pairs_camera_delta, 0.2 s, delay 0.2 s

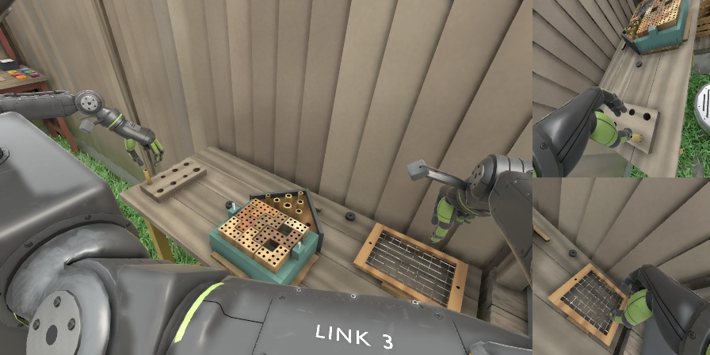R 351 104 536, -1 80 60, 47 -52 71, 24, tips 15 20 124, 15 74 126, 6 44 74, -10 40 66, -22 39 59. L -381 -51 833, 0 80 60, -99 8 -11, 31, tips 15 -24 124, 23 -70 126, 6 -70 125, -10 -40 66, -22 -39 60. Base. Camera 593, 1 -80 -60

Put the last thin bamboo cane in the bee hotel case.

R: position x=+0 y=+0 z=+1 grip=+1 thumb thumb_x=+0 thumb_y=+0 thumb_z=+0 index index_x=+0 index_y=+0 index_z=+0 middle middle_x=+0 middle_y=+0 middle_z=+0 ring ring_x=+0 ring_y=+0 ring_z=-1 little little_x=+1 little_y=+0 little_z=-1 | L: position x=-24 y=+4 z=+16 rotation rx=+0.1 ry=-0.2 rz=+0.5 grip=+1 thumb thumb_x=+0 thumb_y=+0 thumb_z=+0 index index_x=+0 index_y=+0 index_z=+0 middle middle_x=+0 middle_y=-1 middle_z=+0 ring ring_x=+0 ring_y=+0 ring_z=+0 little little_x=+0 little_y=+0 little_z=+0 | base forward=+0 left=+0 turn_left=+0.0
